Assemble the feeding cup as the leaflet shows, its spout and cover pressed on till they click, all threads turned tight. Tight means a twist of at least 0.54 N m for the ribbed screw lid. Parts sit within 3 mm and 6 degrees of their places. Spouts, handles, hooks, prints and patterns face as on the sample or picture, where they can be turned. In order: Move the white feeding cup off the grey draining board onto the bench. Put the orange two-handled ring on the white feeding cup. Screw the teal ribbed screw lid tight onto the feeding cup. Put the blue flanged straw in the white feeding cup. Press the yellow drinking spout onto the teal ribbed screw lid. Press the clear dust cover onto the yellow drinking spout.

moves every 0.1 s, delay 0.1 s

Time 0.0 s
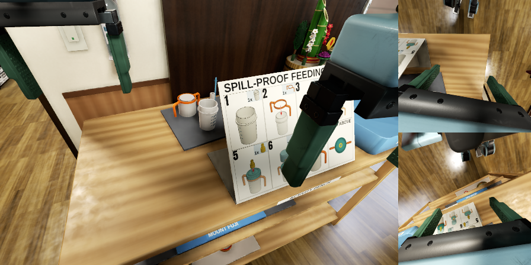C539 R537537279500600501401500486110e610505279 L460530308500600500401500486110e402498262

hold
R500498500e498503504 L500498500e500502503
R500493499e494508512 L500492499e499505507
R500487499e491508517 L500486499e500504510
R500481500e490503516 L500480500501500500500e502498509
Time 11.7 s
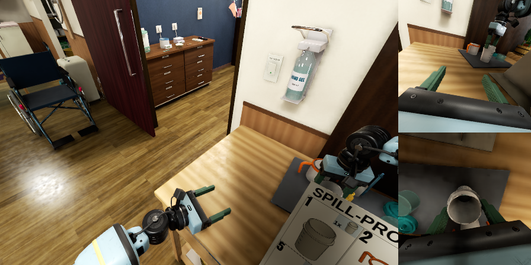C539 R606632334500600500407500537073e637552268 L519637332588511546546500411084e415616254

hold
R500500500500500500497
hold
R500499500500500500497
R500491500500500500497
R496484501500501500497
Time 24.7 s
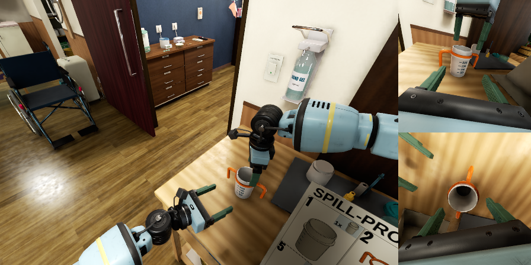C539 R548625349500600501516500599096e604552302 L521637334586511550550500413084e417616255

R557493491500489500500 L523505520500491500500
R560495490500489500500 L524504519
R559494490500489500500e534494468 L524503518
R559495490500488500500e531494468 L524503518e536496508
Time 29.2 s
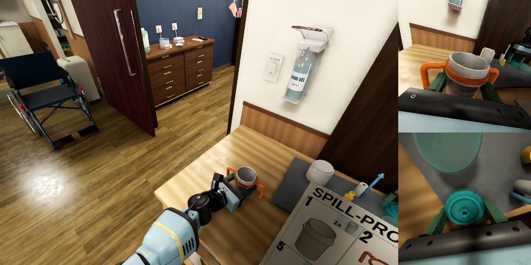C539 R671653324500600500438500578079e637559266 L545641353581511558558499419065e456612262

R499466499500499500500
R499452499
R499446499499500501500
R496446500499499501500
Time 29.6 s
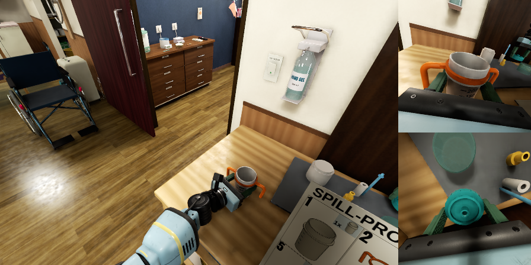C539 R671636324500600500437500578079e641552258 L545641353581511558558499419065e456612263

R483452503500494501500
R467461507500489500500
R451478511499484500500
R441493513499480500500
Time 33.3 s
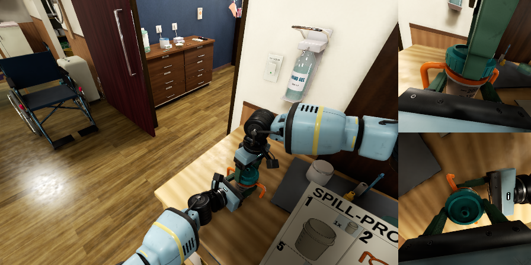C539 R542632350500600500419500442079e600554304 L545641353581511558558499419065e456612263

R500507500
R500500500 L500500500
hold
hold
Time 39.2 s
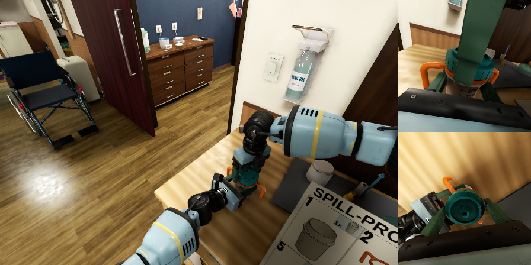C539 R542632350500600500578500562089e600558303 L545641352581511558558499419065e456612262

R500500500501442500500
R500500500501442500500e500495500
R501500500500442500500
R500499501500442500500
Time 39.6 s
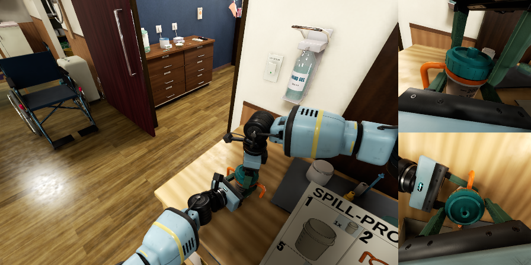C539 R542632350500600501502499600089e600557304 L545641353581511558558500419065e456611263

R500501500500442500500
R500500500500442501500
R500500500500442500500e500496501
R500500500500442500500
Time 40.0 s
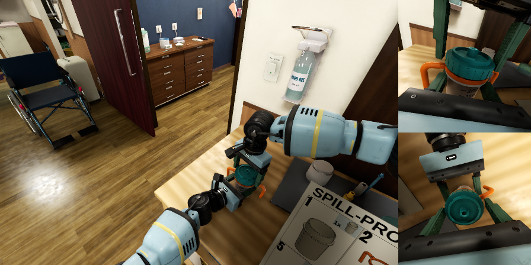C539 R542633350500600500433500574089e600557304 L545641353581511558558499419065e456611262

R499500499500442500500
R500499500500442500500
R501500500500443500493
R500500500500461500500
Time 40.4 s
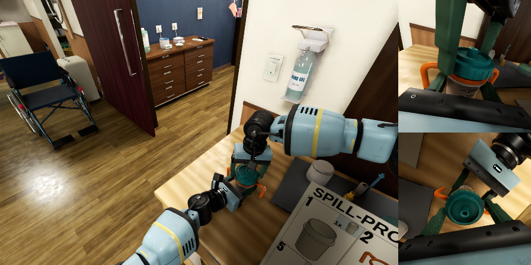C539 R542632350500600500401500485086e600556304 L545641352581511558558500419065e456612262

R500500500500485500500
R500500500500498500493
hold
hold
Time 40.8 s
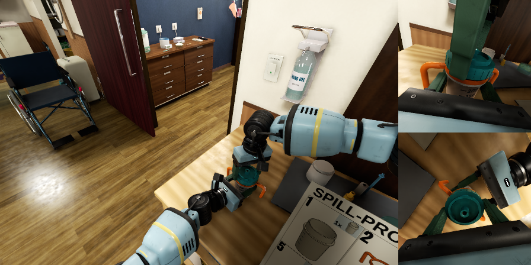C539 R542632350500600500404500472080e600556304 L545641352581511558558500419065e456612262

R500500500500502500500
R500500500500520500493e500497500
R500500500500543500504
R500501500500555500500
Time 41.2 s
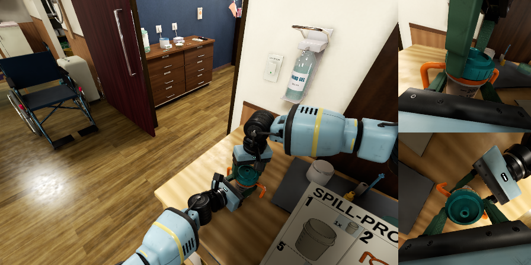C539 R542632350500600500400500504080e600556304 L545641353581511558558500419065e456611263

R500501500500558500500
R500501500500558500500
R500501500500558500500
R500501500500559500500e500499500
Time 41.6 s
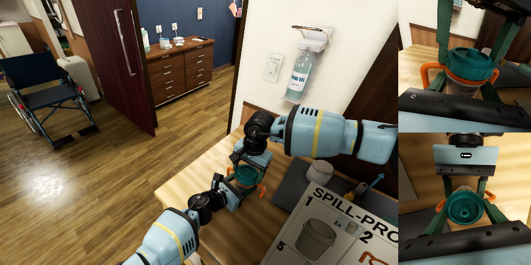C539 R542632350500600500431500572080e600557304 L545641353581511558558499419065e456612263

R500501500499558500500
R500501500499558500500
R500501500500558500500
R500501500500558500500
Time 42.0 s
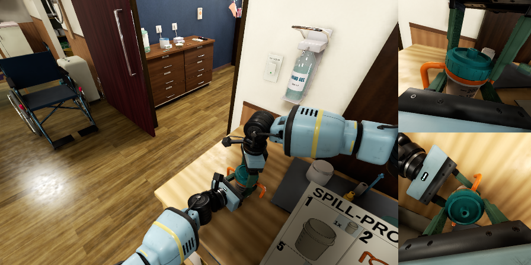C539 R542633350500600500511500599080e600557304 L545641353581511558558499419065e456611263

R500501500499559500500
R500501500499559500500
R499501500499558500500e500500500
R499501500499558500500
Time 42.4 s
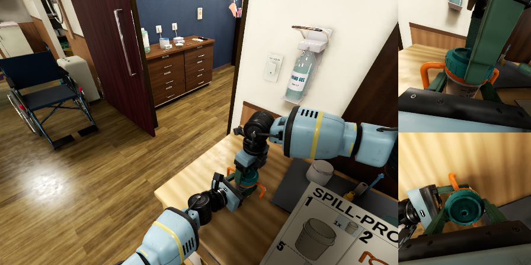C539 R542633350501600500589499545080e600558304 L545641353581511558558499419065e456611263

R500501500500557501500
R500501500500545501500
R500501500499528501500
R499501500499519501500
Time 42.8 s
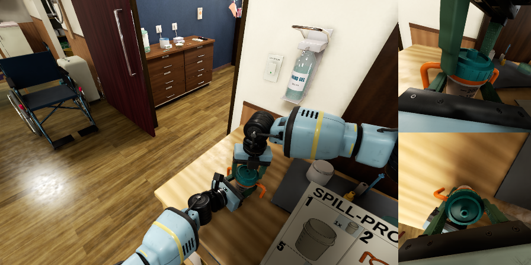C539 R542633350501600501599499485080e600559303 L546641353581511558558500419065e456611263

R499501500500516501500
R499501500500516501500
R500501500499516501500
R500501500499516501500
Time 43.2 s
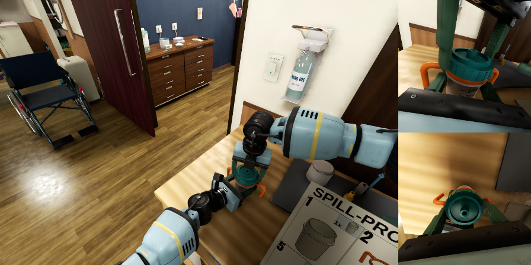C539 R542633350501600500592499462080e600560303 L545641352581511557557500418065e456611263

R500500500500497500500 L500500501500499500500
L500500501
hold
hold
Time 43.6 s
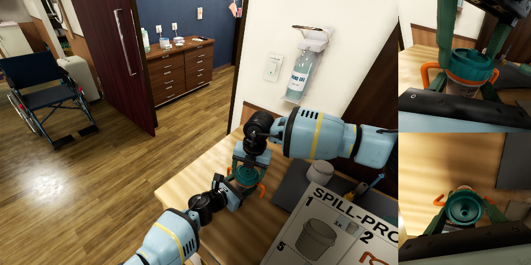C539 R542633350501600500592499460080e600560303 L545641353580511559559500419065e456612262

hold
R500500500500501500500
R500500500500505500500
R500500500500508500500
R500500500500509500500
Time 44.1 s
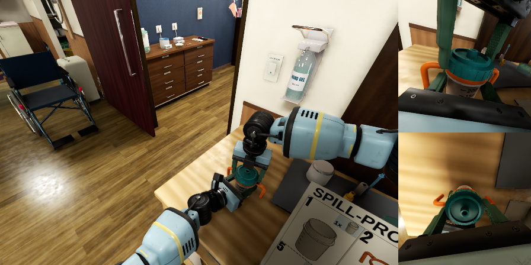C539 R542633350501600500590499457080e600560303 L545641352582511556556499417065e456611263

hold
R500500501500506500500
hold
hold
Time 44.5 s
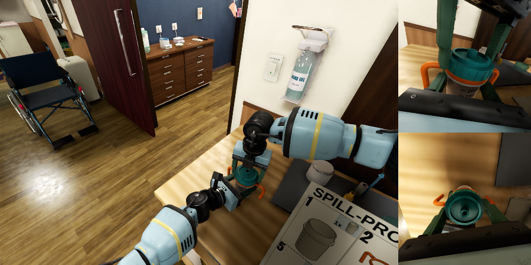C539 R542633350501600500589499454080e600560303 L545641352584511554554499416065e455610264

R500500501501505500515
hold
hold
hold
R500496499
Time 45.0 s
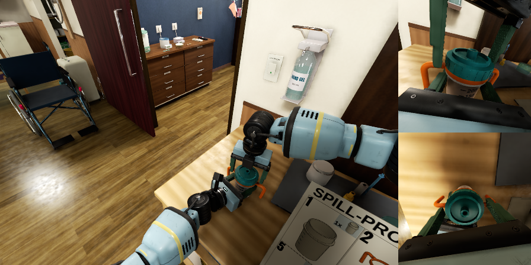C539 R542633350501600501587500451095e600560303 L546641352581511557558499418065e456611263

R500489499
R506478500
R515467499499498500500
R531470498499496500500
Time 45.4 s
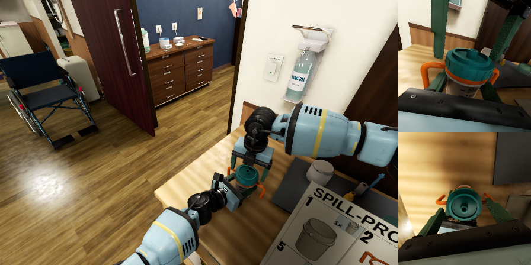C539 R543628350501600501587500450095e602558303 L546641352581511557557499418065e456611263

R547484497500495500500
R559494496500494500500
R561497497500493500500e536493472
R561497497500493500460e532493472
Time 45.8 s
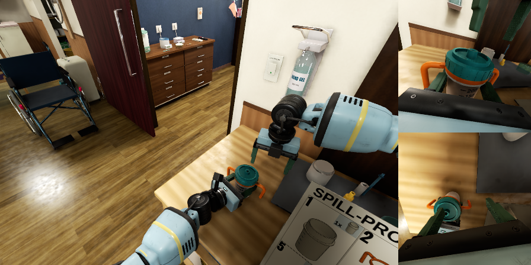C539 R562619349501600500590499457095e615554294 L545641352581511557557499418065e456611263

R560497496500493500460e529495471
R561497496500493500460
R561497497500493500460
R561497497500493500463
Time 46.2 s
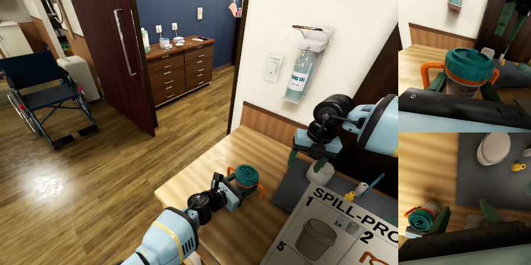C539 R592617347501600500595500468053e630551279 L545641352581511557557499418065e456611263

R560497497500493500500
R560497496500493500500
R561497496500493500500
R561497497501493500500
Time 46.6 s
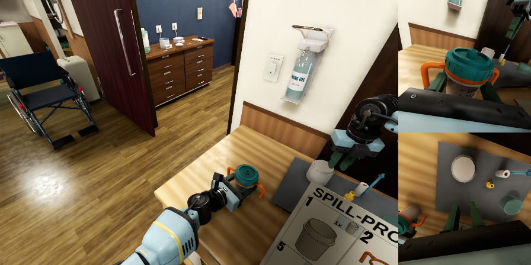C539 R615616345500600500597500477023e635551272 L545641352581511557557499418065e456611263

R560497497501493500500
R558498497500493500500
R555500498500494500500e499497501
R541506498501495499500
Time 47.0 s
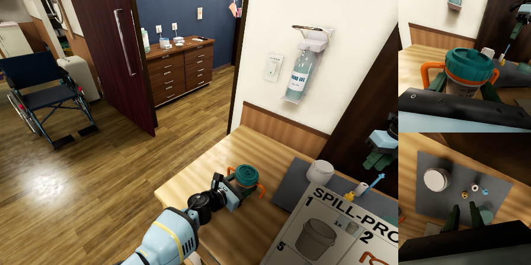C539 R642615344500600500599500487023e637551268 L545641352581511557557499418065e456611263

R520512500
R506513500
R500507500500500500500
R500501500
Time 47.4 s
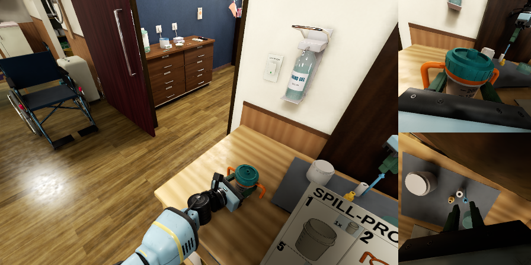C539 R653619343500600500600500492023e637551269 L546641352581511557557499418065e456611263

hold
hold
R500505501500500500497
R502511502
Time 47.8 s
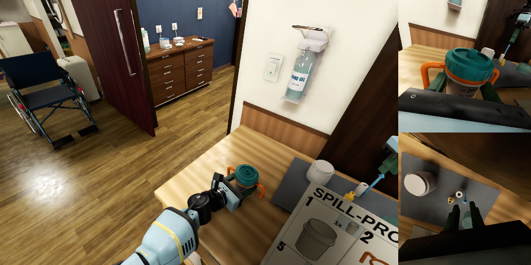C539 R653620343500600500600500492021e636551269 L545641352581511557557499418065e456611263

R502514502500500500497
R500513501
R499508500
R500503500500500500497
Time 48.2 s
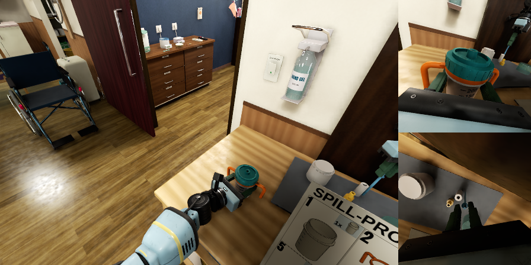C539 R653625344500600500600500492018e636553270 L545641352581511557557500418065e456611263

hold
R500500500500500500497
hold
R500500500500500500497
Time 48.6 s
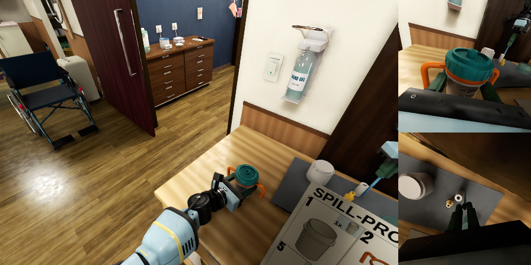C539 R653625344500600500600500492012e635553271 L546641352581511557557499418065e456611263

hold
R500499500500500500497
hold
R500499500
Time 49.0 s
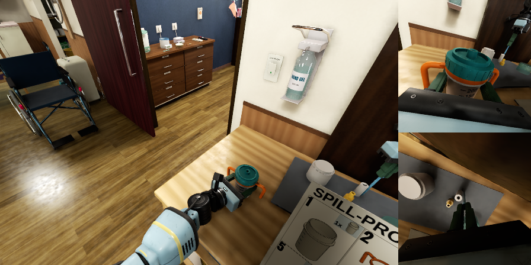C539 R653625344500600500600500492006e635553271 L545641352581511557557499418065e456611263

R500492500
R500482500
R500467499500500500507
R498455499
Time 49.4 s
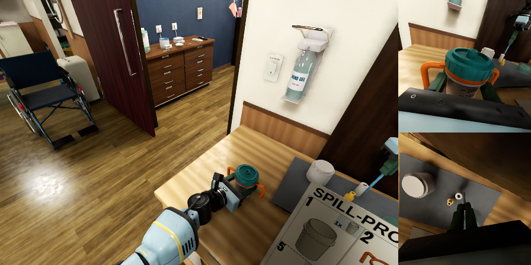C539 R653619343500600500600500492006e636552270 L545641352581511557557499418065e456611263

R491450500
R480453501
R462468502
R446483503499500500500
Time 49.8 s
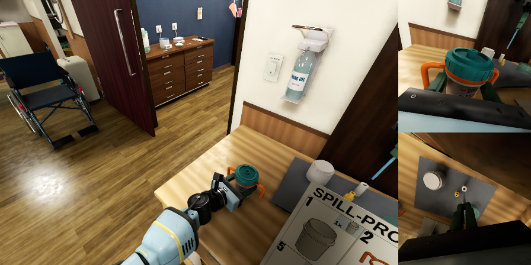C539 R644598344500600501600500491006e637546267 L545641352581511557557499418065e456611263

R439492503
R438495503e495496509
R438497503e492495515
R439496504499500500500
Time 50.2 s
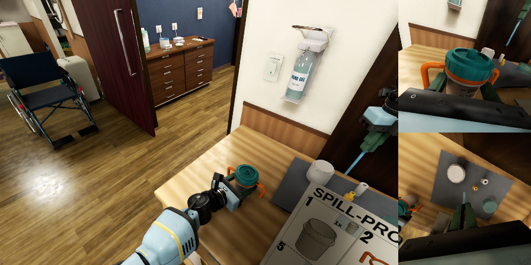C539 R618595346500600501600500491006e635545271 L545641352581511557557499418065e456611263

R438496504
R438495504
R438496503
R439496503
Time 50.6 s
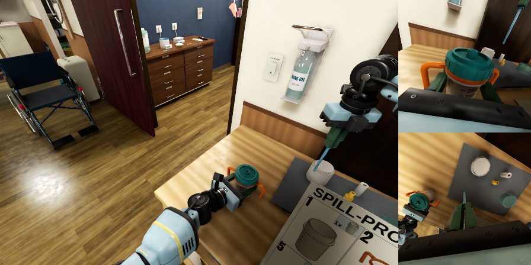C539 R594594347501600500600499491006e631545278 L546641352581511557557499418065e456611263

R439495503e474494529
R439495503e471493529
R439495504e467494529
R439495504500500500500
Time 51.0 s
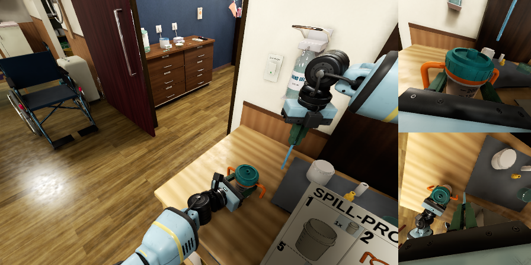C539 R567592349500600500600500491006e620543290 L545641352581511557557499418065e456611263

R442497503
R449501502
R468508502
R488514501
